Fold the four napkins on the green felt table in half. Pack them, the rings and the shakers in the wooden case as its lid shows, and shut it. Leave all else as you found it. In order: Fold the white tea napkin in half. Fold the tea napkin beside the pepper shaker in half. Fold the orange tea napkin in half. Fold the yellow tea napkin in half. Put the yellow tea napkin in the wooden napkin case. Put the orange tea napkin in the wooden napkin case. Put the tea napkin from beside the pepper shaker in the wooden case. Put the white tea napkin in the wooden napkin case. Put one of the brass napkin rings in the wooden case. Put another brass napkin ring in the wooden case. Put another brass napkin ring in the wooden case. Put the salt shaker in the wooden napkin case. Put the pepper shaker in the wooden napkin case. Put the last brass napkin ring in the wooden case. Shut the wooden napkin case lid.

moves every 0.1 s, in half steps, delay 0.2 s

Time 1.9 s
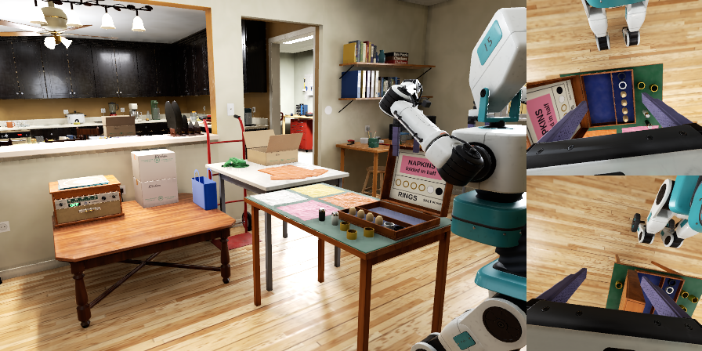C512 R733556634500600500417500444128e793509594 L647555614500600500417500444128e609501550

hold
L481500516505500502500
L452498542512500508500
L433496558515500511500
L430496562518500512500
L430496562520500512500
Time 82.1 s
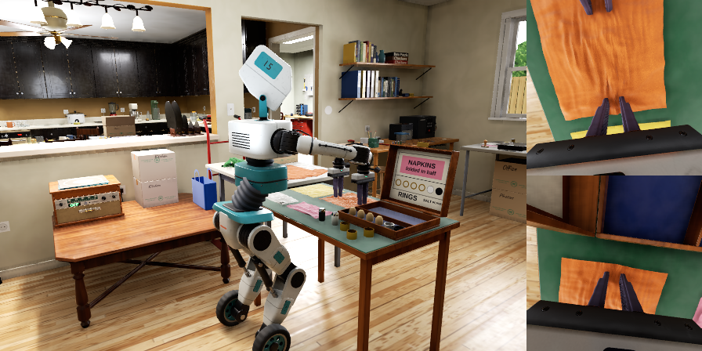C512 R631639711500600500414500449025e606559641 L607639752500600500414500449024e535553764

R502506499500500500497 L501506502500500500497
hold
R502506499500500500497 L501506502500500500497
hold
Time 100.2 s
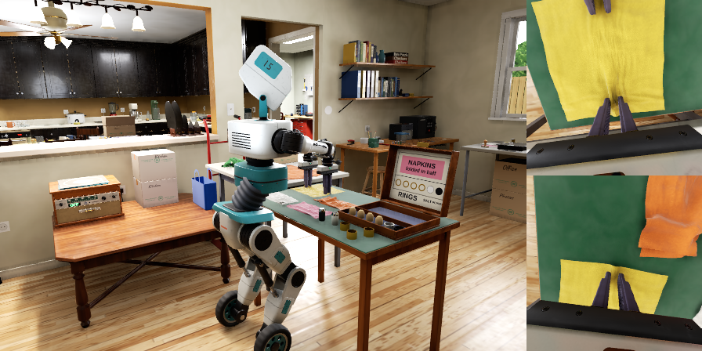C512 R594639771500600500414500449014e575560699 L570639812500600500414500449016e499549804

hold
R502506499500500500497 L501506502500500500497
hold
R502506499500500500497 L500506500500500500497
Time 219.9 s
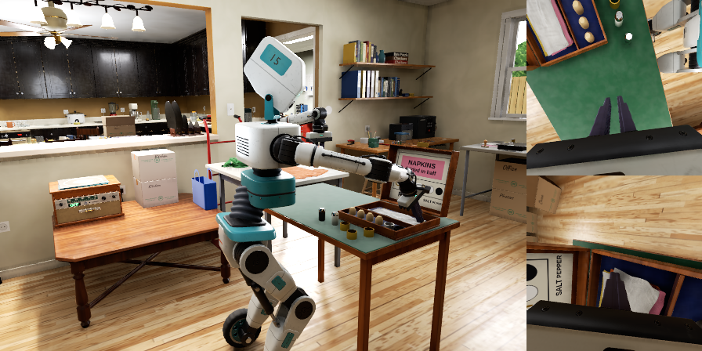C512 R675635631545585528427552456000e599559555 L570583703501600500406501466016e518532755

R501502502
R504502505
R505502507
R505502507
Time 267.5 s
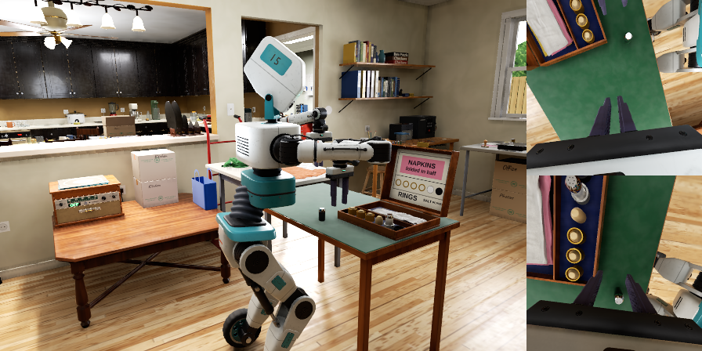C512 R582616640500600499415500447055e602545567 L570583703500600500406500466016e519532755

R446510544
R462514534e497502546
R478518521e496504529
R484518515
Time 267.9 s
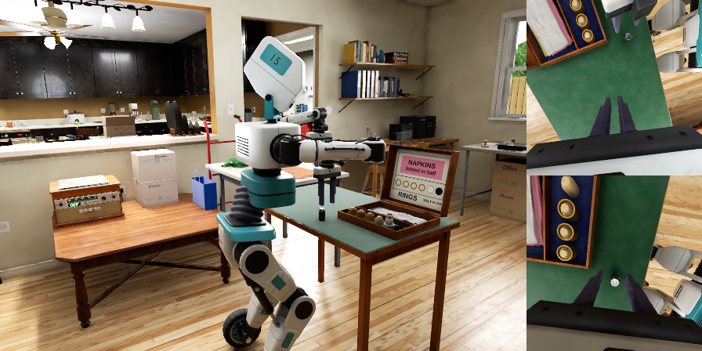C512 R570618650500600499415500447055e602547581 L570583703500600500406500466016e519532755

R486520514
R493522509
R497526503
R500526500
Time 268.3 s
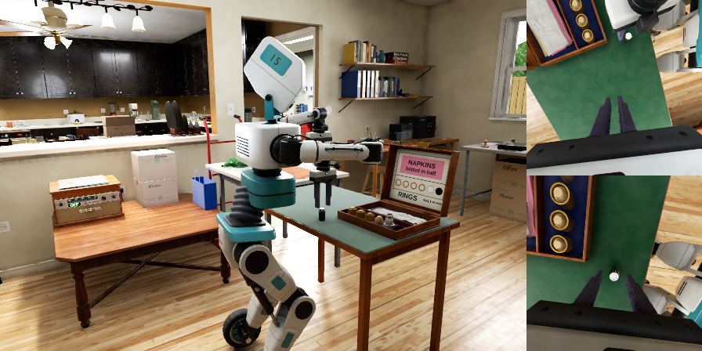C512 R567623653500600499415500447055e602548587 L570583703500600500406500466016e519532755

R500526500
R500526500
R500526500
R500526500
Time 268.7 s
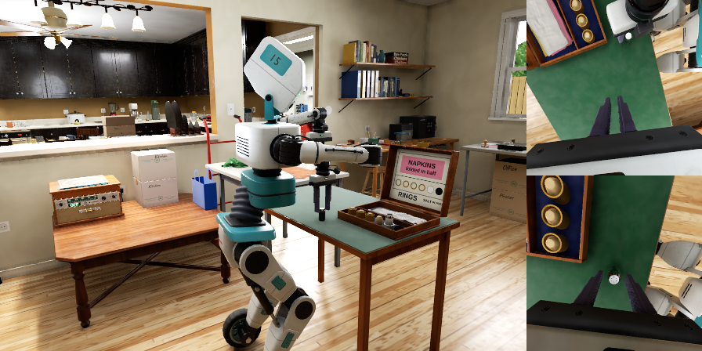C512 R567628653500600500415500447055e601552587 L570583703500600500406500466016e519532755

R500524500
R499514498
hold
hold
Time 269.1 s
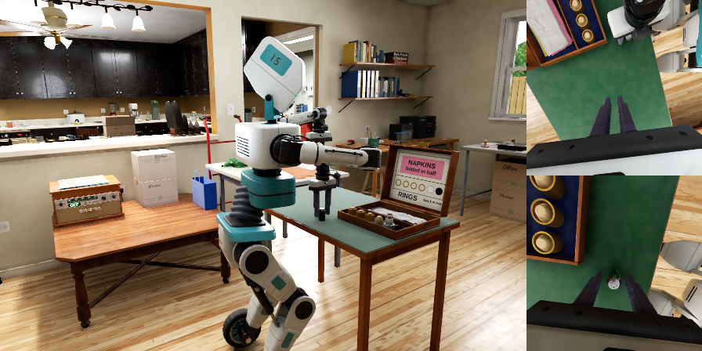C512 R567634653500600499415500447055e601555587 L570583703500600500406500466016e519532755

hold
R501500502500500500497
hold
R500500500
R500500500500500500497
hold
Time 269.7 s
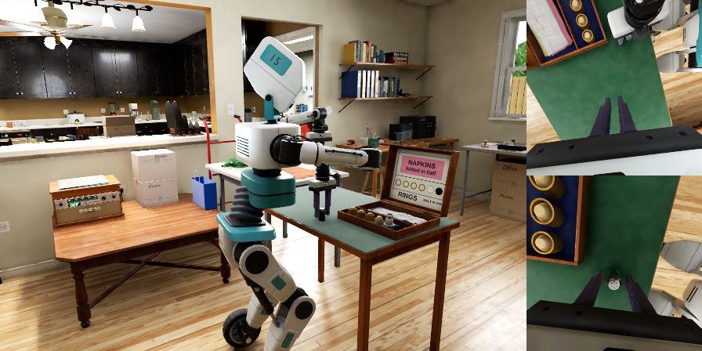C512 R567634653500600500415500447052e601555587 L570583703500600500406500466016e519532755

R500500500500500500497
hold
R500500500500500500497
hold
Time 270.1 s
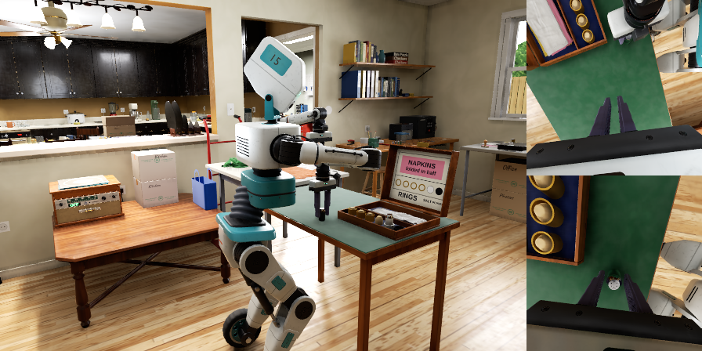C512 R567634653500600500415500447046e601555587 L570583703500600500406500466016e519532755

R500500500500500500497
hold
R500500500500500500497
hold
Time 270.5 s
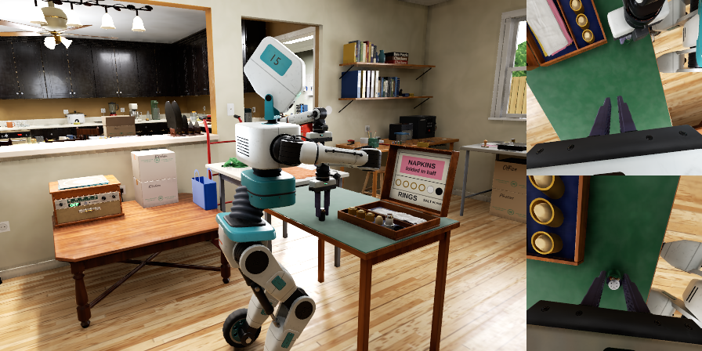C512 R567634653500600500415500447040e601555587 L570583703500600500406500466016e519532755

R500500500500500500497
hold
R500500500500500500497
hold
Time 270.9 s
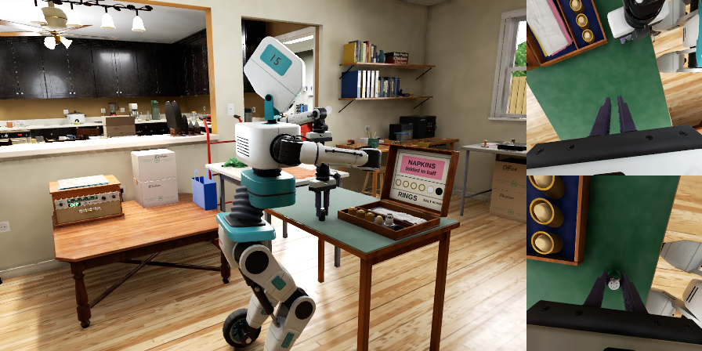C512 R567634653500600500415500447034e601555587 L570583703500600500406500466016e519532755

R500500500500500500497
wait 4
R500488500
R500474500
R502468499
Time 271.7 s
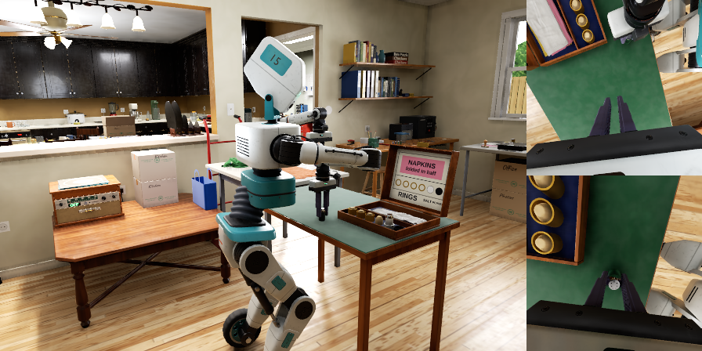C512 R567634653500600499415500447032e601555587 L570583703500600500406500466016e519532755

R503470497
R513468484
R525466471
R532466466
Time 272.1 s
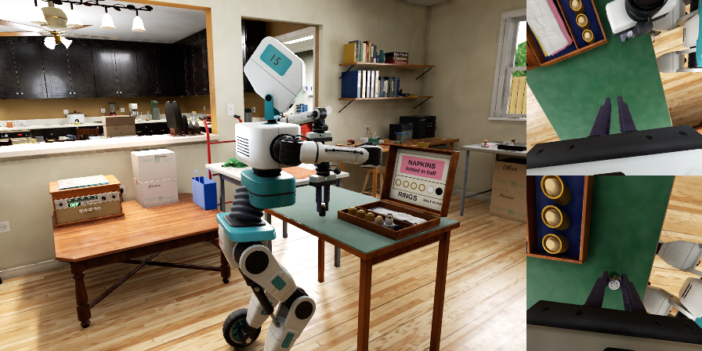C512 R568627653500600500415500447032e601552587 L570583703500600500406500466016e519532755

R533470464
R544480453e504480432
R555490438e499484419
R561494431e493492415
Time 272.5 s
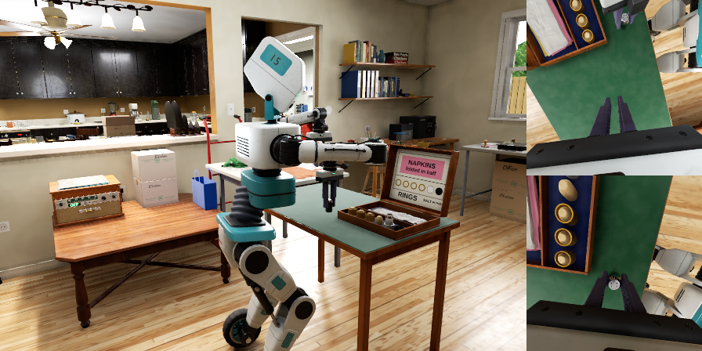C512 R575620645500600500415500447032e603548577 L570583703500600500406500466016e519532755

R561496431e488492414
R559496432
R559496432
R562494433
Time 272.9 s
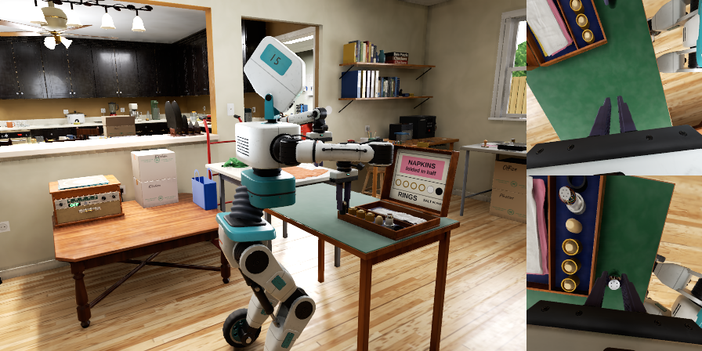C512 R588619630500600500415500447032e601545558 L570583703500600500406500466016e519532755

R562494433
R562496433
R561496431
R559496432e473490448
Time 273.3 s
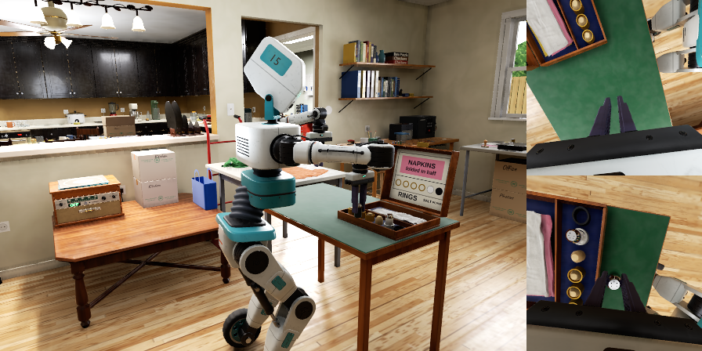C512 R602618615500600500415500447032e596544542 L570583703500600500406500466016e519533755

R561496436
R566496455
R570500475
R570500486
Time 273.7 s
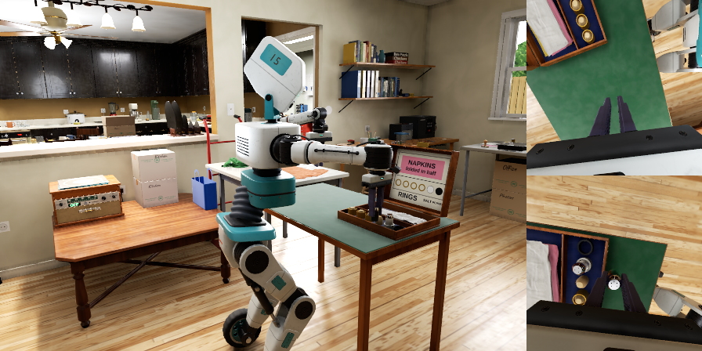C512 R616617601500600500415500447032e590543531 L570583703500600500406500466016e519532755

R567500489
R556502500
R541506512
R534508517
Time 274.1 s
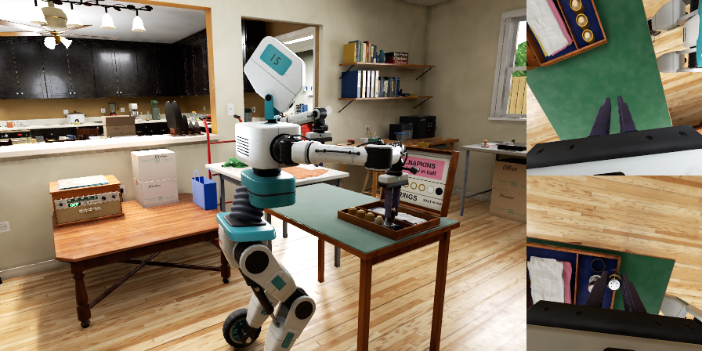C512 R631617598499600500415499447032e592544533 L570583703500600500406500466016e519532755

R533508517
R527516515
R522524513
R514518508
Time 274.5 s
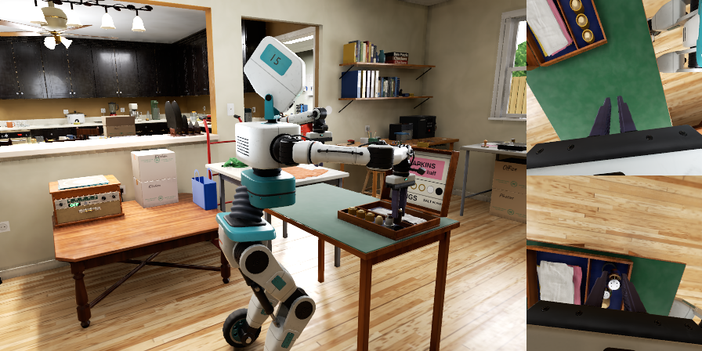C512 R638619602499600500415499447032e595545540 L570583703500600500406500466016e519532755

hold
hold
hold
R500504500
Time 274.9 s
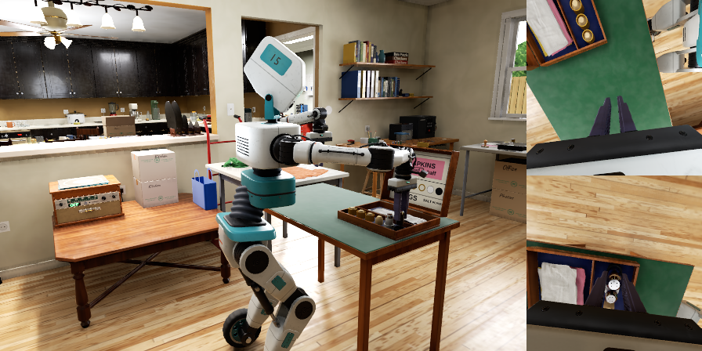C512 R640622603500600499415499447032e596546543 L570583703500600500406500466016e519532755

R500510500
R499514498e500498500
R499514498
R501512502
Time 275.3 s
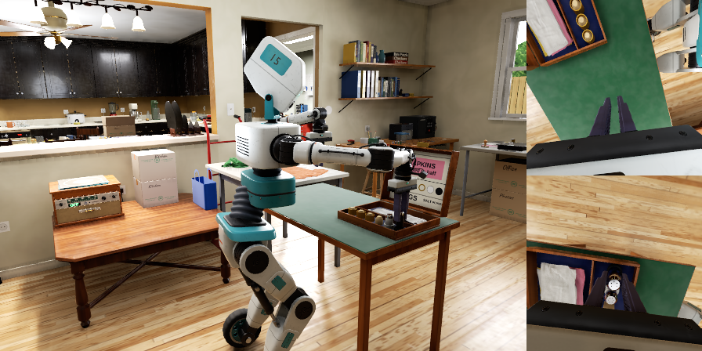C512 R640623603500600500415500447032e596547543 L570583703500600500406500466016e519532755

R498514501
R500514500
R500514500
R500512500
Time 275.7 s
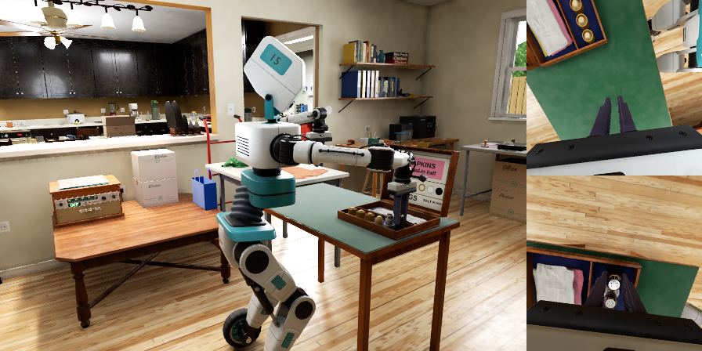C512 R640626603500600499415500447032e596547543 L570583703500600500406500466016e519532755

R500512500
hold
hold
R500500500
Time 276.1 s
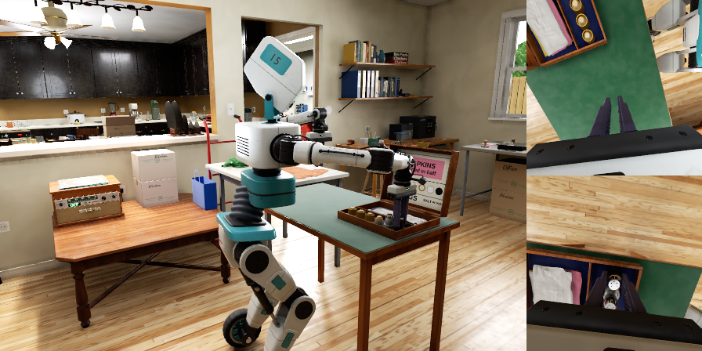C512 R640629603500600500415500447032e596548543 L570583703500600500406500466016e519532755

hold
R500500500500500500527
hold
hold
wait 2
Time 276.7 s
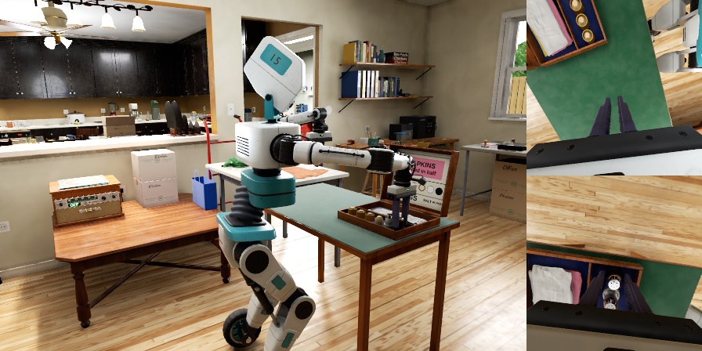C512 R640629603500600500415500447059e596549543 L570583703500600500406500466016e519532755

hold
R500478500
R500454500
R500444500
R499444498502502499500
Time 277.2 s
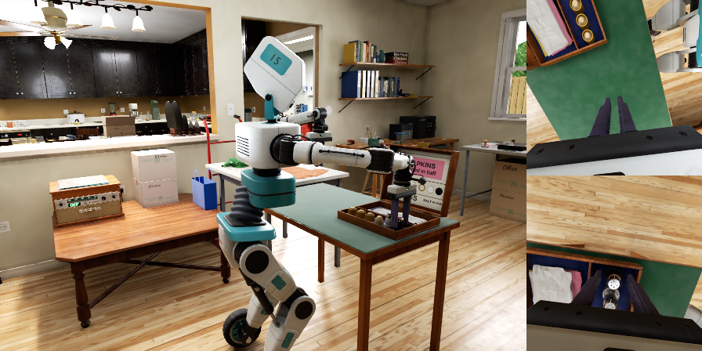C512 R640628603500600499415500447059e596548543 L570583703500600500406500466016e519532755

R493440488503504501500 L492500507500498500500
R489434476506506504500 L482500515500496500500
R485432473507506506500e484474470 L478500519500494500500
R485434472507506506500e481472469 L476500520500494500500
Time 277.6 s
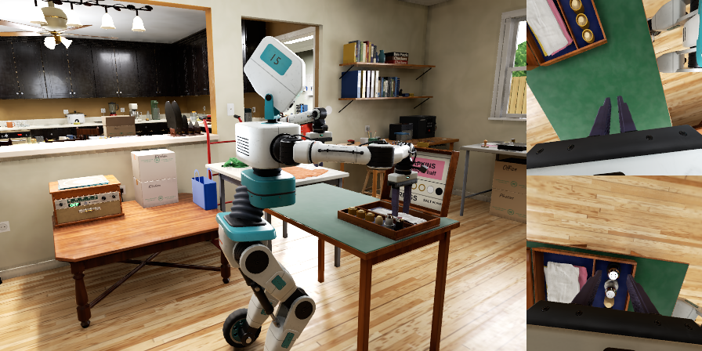C512 R640615602500600501414500449059e595544541 L570583704500600500406500465016e518532756

R483440457510510505500 L469500529500494500500
R479446441515514505500 L459500537500492500500
R477448436517516504500 L455498539500490500500
R480450437517516506500 L454500542500490500500
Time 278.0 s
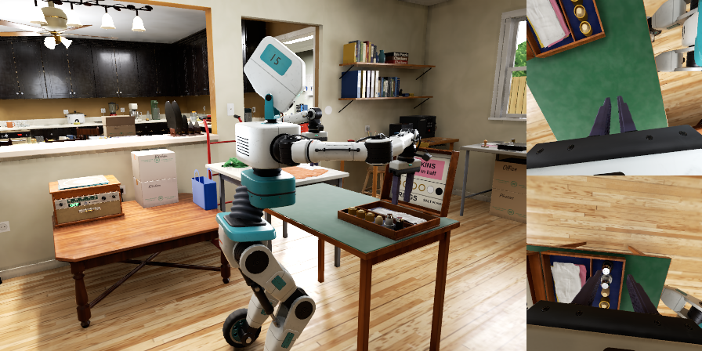C512 R637600594497600507411501454059e590539532 L564583709500600500408500461016e510533759

R480450437516516507500 L454500542501490502500
R479450435515516505500 L456500541501490502500
R479450435517516504500 L456500541500490500500
R479448435517516506500 L454500542500490500500
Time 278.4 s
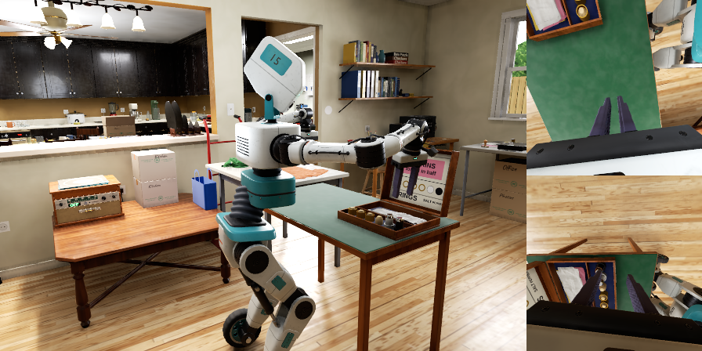C512 R632589580495598521406503465059e579538518 L554583718501600500411501454016e496535763

R479448435516516507500 L453500540501490502500
R482450436515514505500 L455500539501490502500
R482450436517514504500 L456500541501492502500
R479448435517516506500 L456500541500492500500
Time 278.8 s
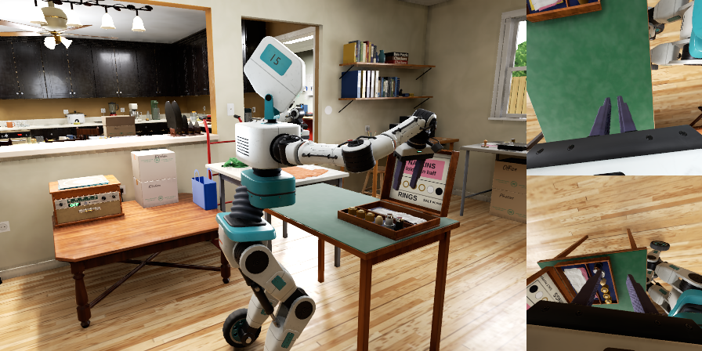C512 R627577566495594534403503478059e568539509 L544583727501600500415501447016e482538764

R479448435516516507500 L456500541500490500500
R481452441515514505500 L459500537503490501500
R490470463508508503500 L475500523
L490500508
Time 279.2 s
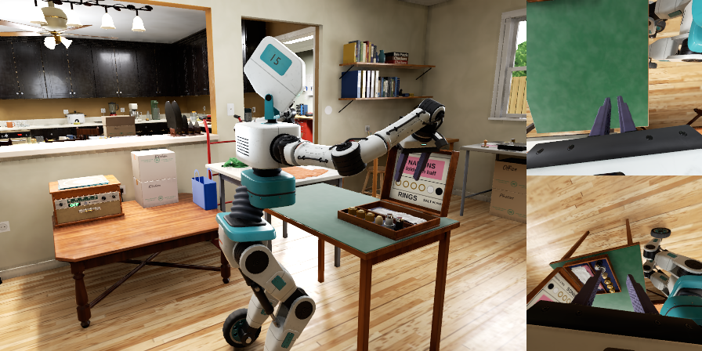C512 R623566551496589546401501490059e560540504 L534583736501600500419501441016e467540763

hold
R501502502500500500500
hold
R500500500
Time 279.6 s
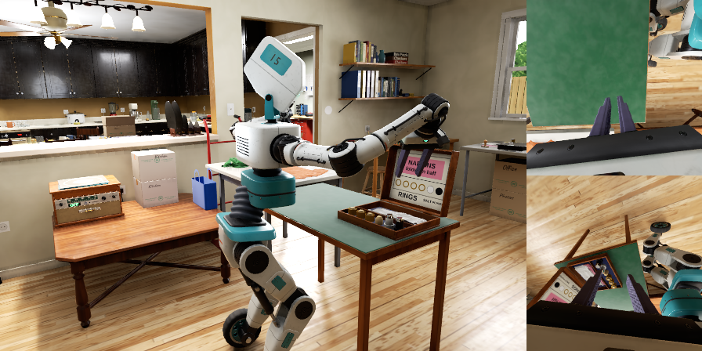C512 R622562547497587550400500493059e559540504 L530583739500600501420501440016e463541762

R500492500e500490500 L502492499e500492500
R500478500e500478500 L502478499e500478500
R500464500e500464500 L500464500e498464501
R500454500e501456502 L500454500e500456500
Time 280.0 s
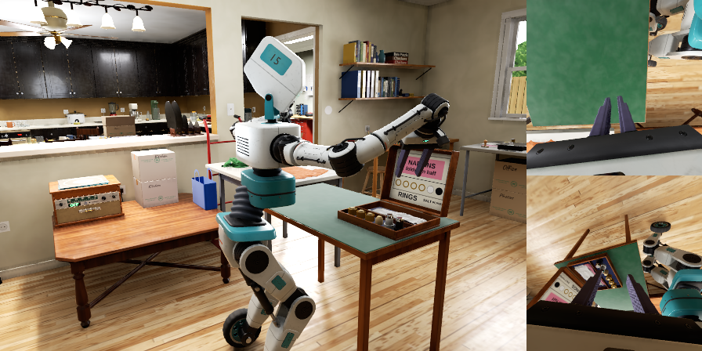C512 R622561547497587550400500493059e559539504 L530582739500600501420501440016e463540762

R500444500e503452503 L500446500e503454501
R500448500e503454501 L500448500e502456499
R500458500e500458500 L500458500e498458501
R500462500e500460500 L500460500e497458499
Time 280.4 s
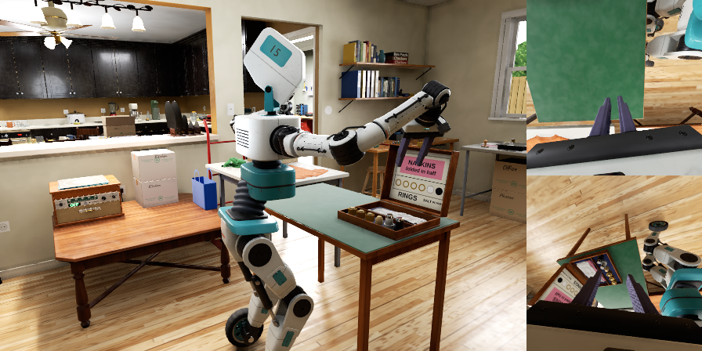C512 R622551547497587550400500493059e559530504 L530572739500600501420501440016e464531762

R500460500e499460498 L500460500e497458499
R500458500e500458500 L500458500e498458501
R500460500e500456500 L500458500e498460501
R500468500e495460498 L500466500e496460500
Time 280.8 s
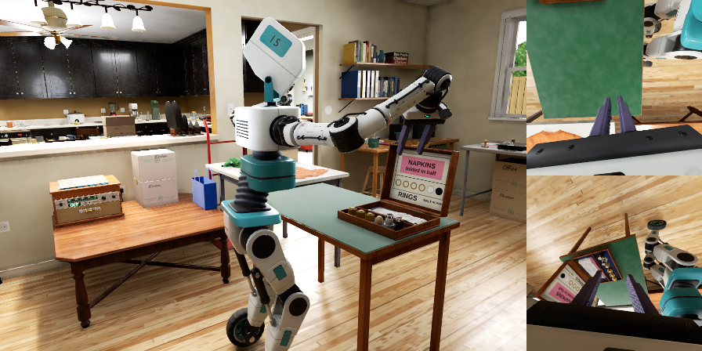C512 R622542547497587550400500493059e559521504 L531563739500600501420501440016e464521762

R500480500e495470498 L500482500e493470498
L500494500
hold
hold
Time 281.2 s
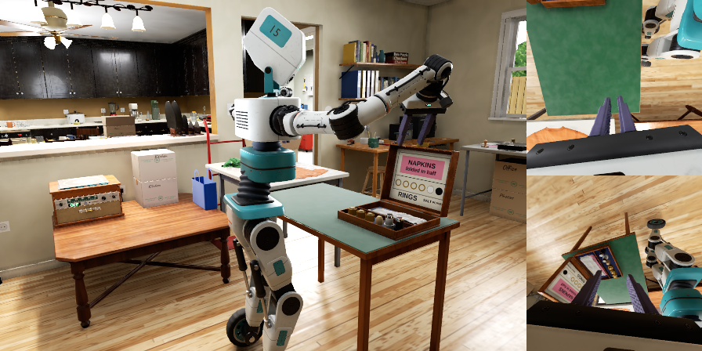C512 R622535547497587550400500493059e559513504 L530556739500600501420501440016e463513762

hold
hold
B499500501
B498500505
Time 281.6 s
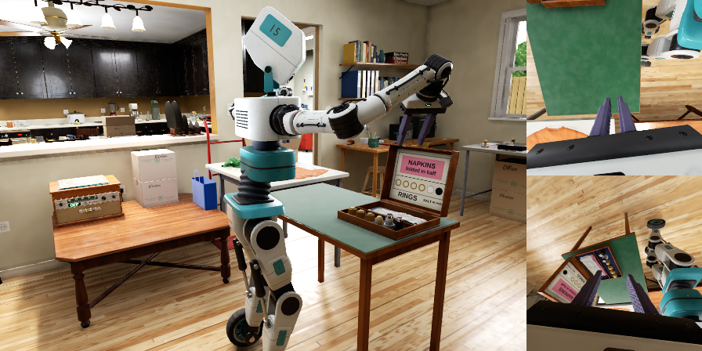C512 R622535547497587550400500493059e558512504 L530556739500600501420501440016e463513762

B495500510
B492500516
B490500522
B487500527
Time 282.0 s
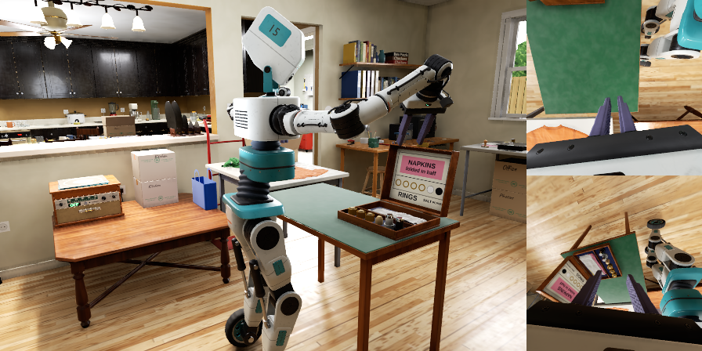C512 R622535549496587550400500491059e559512504 L527556739500600501422501438016e460513761

R501500502 L498500501 B484499532
B482499538
B480499543
B477499548
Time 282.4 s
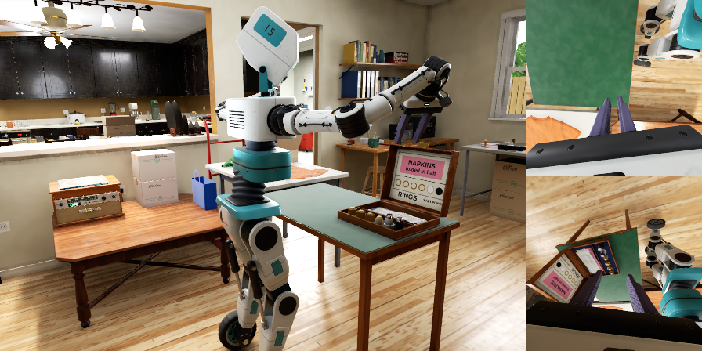C512 R623535559491587549402500482059e564512508 L511556739500600501427501431016e444513756

R501498502 B475499552
B473499556
L500498500500498500500 B471499561
R500500500 B469498565
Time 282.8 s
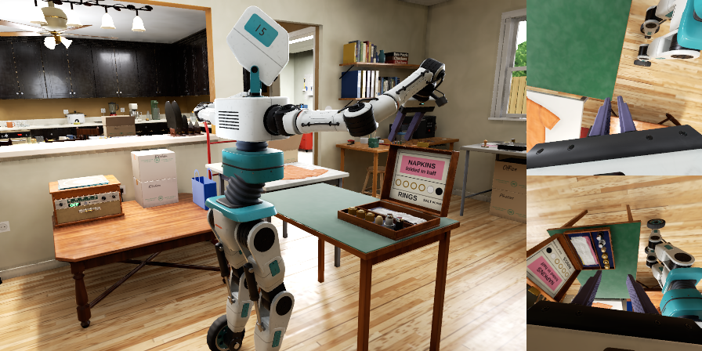C512 R622535575484587547405500468059e571512516 L484556736500600501439501421016e417513743

L497500499 B467498568
B466498571
B464497574
B463497577
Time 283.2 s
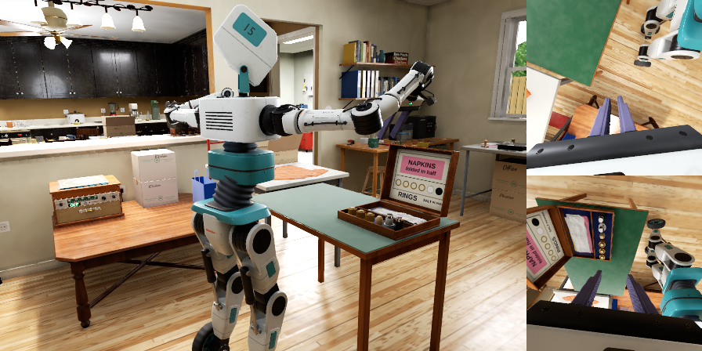C512 R617535596474587543414500449059e579512527 L449556726500600501457501410016e383513720

B462497579
R500500500 B461497581
B461497582
B460497583
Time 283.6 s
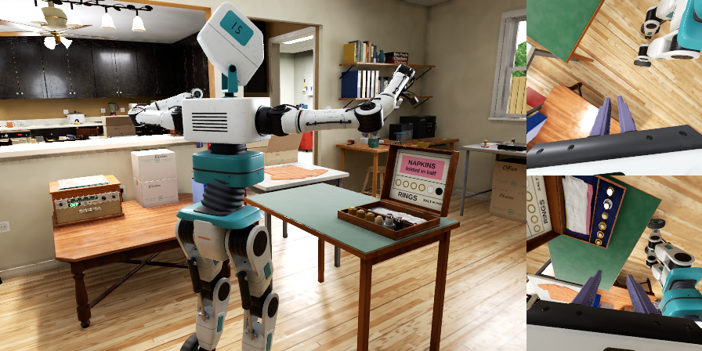C512 R606535619465587536428500430059e585512543 L412556705500600501479501402016e349513684

B460497584
B460497585
B460497585
B460497584
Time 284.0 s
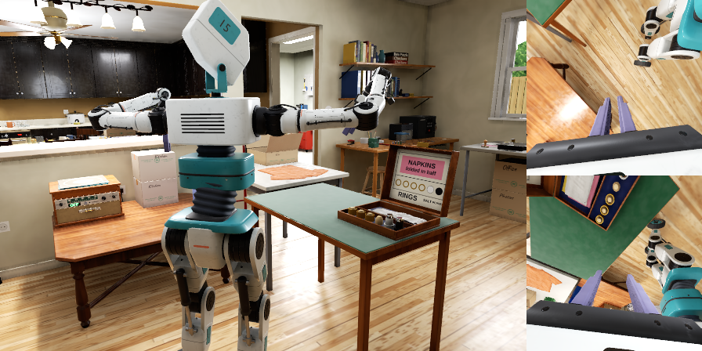C512 R588535640457587526449500414059e588512561 L378556674500600501505501400016e324513638

B460497583
B460497582
B461497580
B463497578
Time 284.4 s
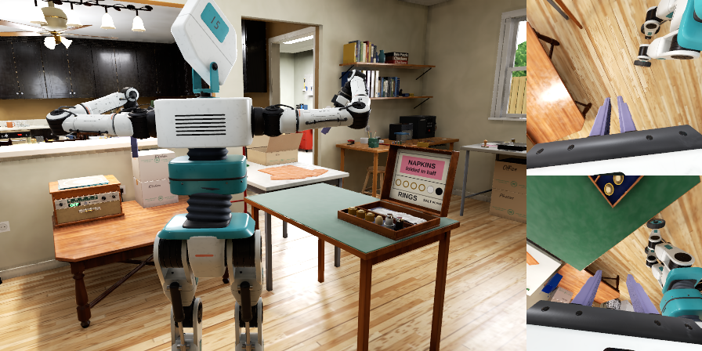C512 R565535656452587514472500404059e586512580 L354556635499600501530501405016e310513586

B464497576
B465498574
B466498571
B468498567
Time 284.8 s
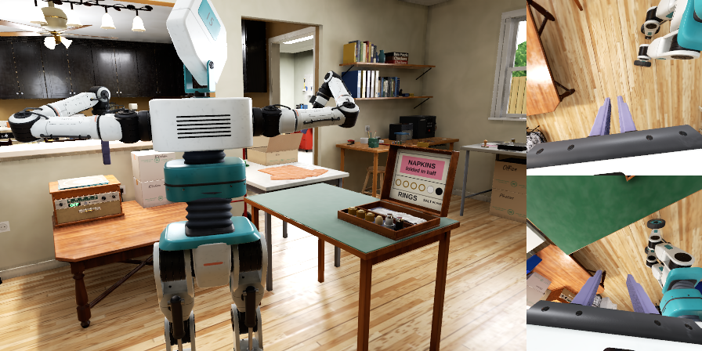C512 R542535665450587502496500400059e579512596 L341556594499600501552501415016e311513535

B469498563
B471498560
R502500499 B474499556
B476499551
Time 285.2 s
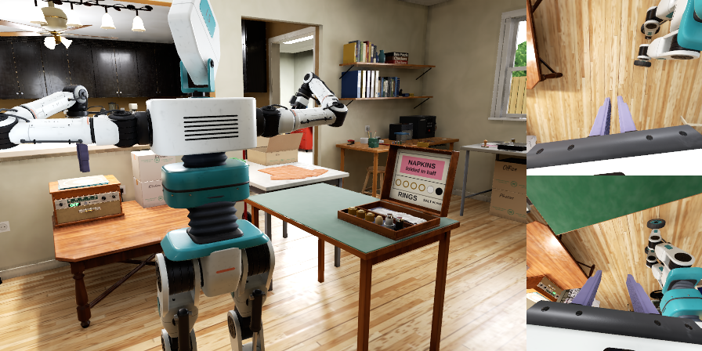C512 R520535668451587492516500401059e571512608 L338556558499600500568501427016e321513493

L499500503 B478499546
B480499542
B482500537
B485500531
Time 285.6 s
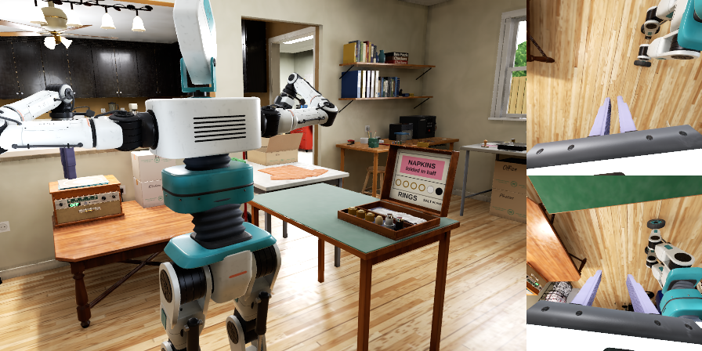C512 R504535667452587484531500405059e563512616 L341556531499600500579501438016e334513463

R500500500 L501500502 B488500525
B490499520
R503500501 B493500515
L501500502500502500500 B496500509
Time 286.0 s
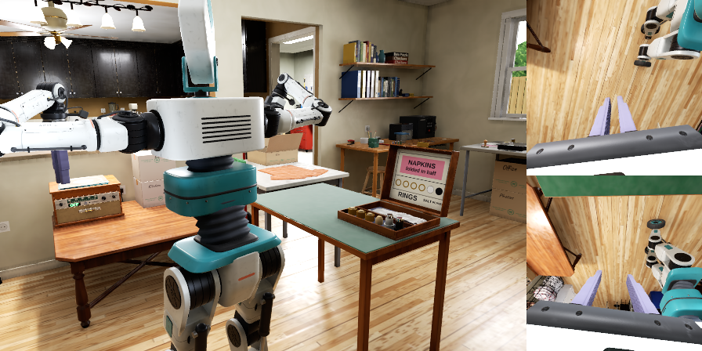C512 R495535665454587480540500408059e557512620 L345556515499600500584501446016e344513445

B498500504
B497500503
L500500500 B494500505
B488500509
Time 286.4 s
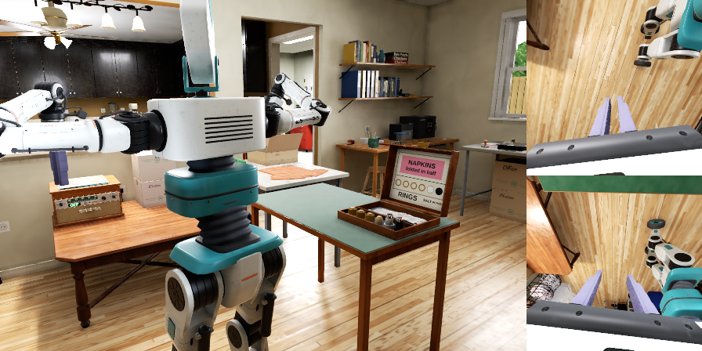C512 R492535665455587479542500409059e555512621 L346556511499600500585501447016e348513440

B483500514
B478500518
R502500499 B473499522
R500500500 B469499526
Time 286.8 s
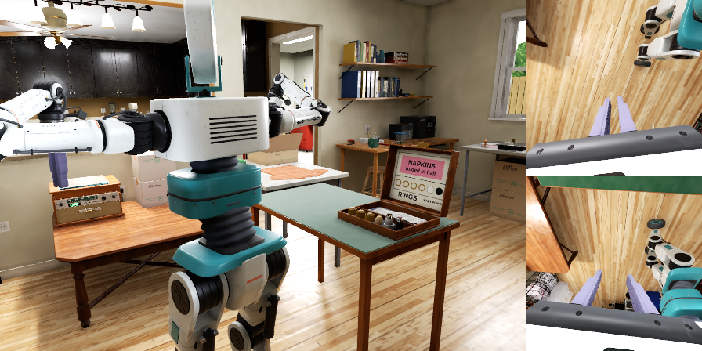C512 R491535661455587478545500411059e555512620 L350556503499600500587501450016e353513434

L501498497 B465499529
B461499532
B456499536
B452498540
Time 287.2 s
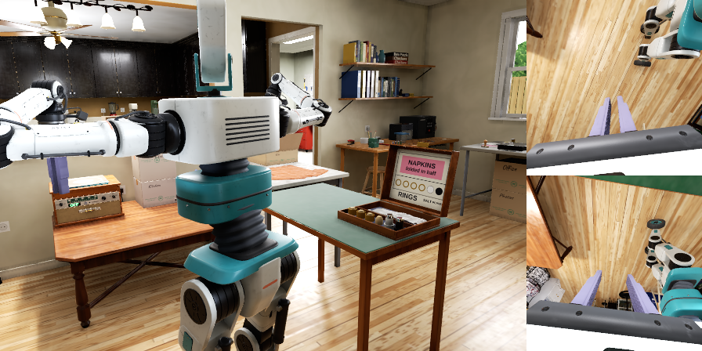C512 R489535653457587474552500415059e556512617 L361556483499600500590501457016e369513416

B449498543
R500500500 L502500499 B446498545
B443498547
B439497550
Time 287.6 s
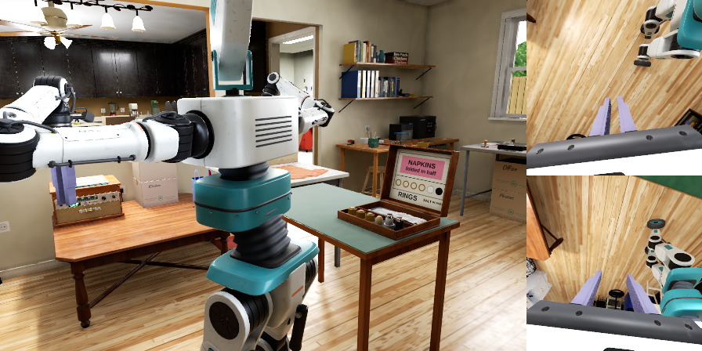C512 R487535639461587469562500422059e558512613 L381556455499600500595501469016e397513390

L502500499500498500500 B436496553
B434496555
B433497556
B431497557
